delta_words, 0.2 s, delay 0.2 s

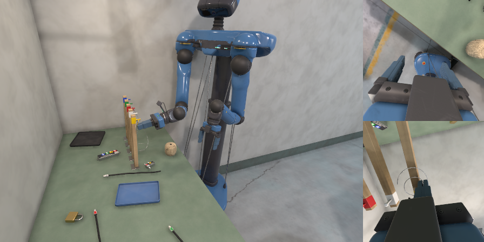R -196 434 857, -90 21 -38, 39 0 -92, 2. L 177 551 905, -15 98 -16, -73 0 68, 94. Base. Camera 700, 2 42 91, 100 -5 0

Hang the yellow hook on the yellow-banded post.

R left 3 up 5 away 10 tipaway 0 close 2 B500500500
